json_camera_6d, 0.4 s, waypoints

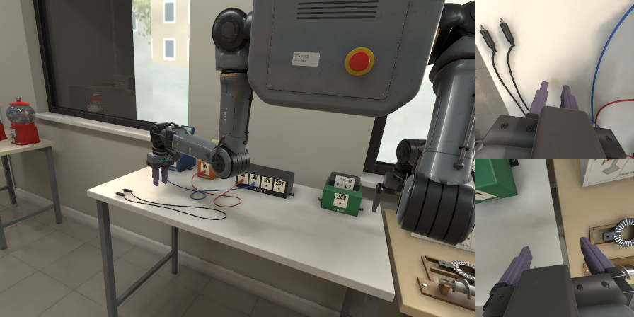R 487 165 819, 1 88 48, 91 19 -37, 94. L -316 92 1065, -13 93 35, 70 -17 69, 28. Base. Camera 1284, 7 -95 -30
{"right": {"position": [0.487, 0.165, 0.819], "rotation": [0.411, -0.441, 0.798, 0.912, 0.188, -0.366], "gripper": 0.094}, "left": {"position": [-0.316, 0.092, 1.065], "rotation": [-0.700, -0.338, 0.628, 0.702, -0.167, 0.692], "gripper": 0.028}, "base": [0.000, 0.000, 0.000]}

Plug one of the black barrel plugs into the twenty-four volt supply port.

{"right": {"position": [0.487, 0.165, 0.819], "rotation": [0.411, -0.441, 0.798, 0.912, 0.187, -0.366], "gripper": 0.094}, "left": {"position": [-0.453, 0.105, 1.015], "rotation": [-0.940, -0.240, 0.242, 0.303, -0.263, 0.916], "gripper": 0.028}, "base": [0.000, 0.000, 0.000]}
